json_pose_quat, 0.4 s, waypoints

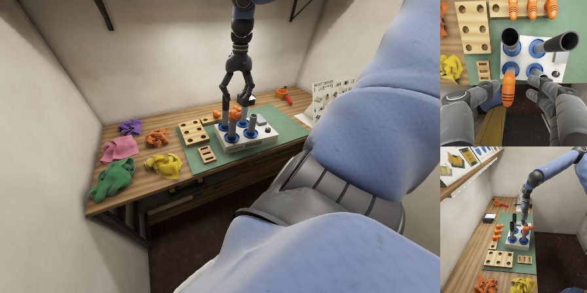R 512 -590 318, 2 0 -100, -46 -89 -1, 54, tips 0 -39 176, 15 37 178, -15 37 178. Base. Head -46 44. Camera 108 -66 629, 50 -51 -70, -72 -70 0
{"arm": {"position": [0.512, -0.590, 0.318], "rotation": [0.001, -0.972, 0.236, -0.010], "gripper": 0.054, "thumb": [0.000, -0.039, 0.176], "index": [0.015, 0.037, 0.178], "middle": [-0.015, 0.037, 0.178]}, "base": [0.000, 0.000, 0.000], "head": [-0.802, 0.766]}

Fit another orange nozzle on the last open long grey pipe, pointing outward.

{"arm": {"position": [0.601, -0.712, 0.323], "rotation": [0.001, -0.976, 0.220, -0.003]}}
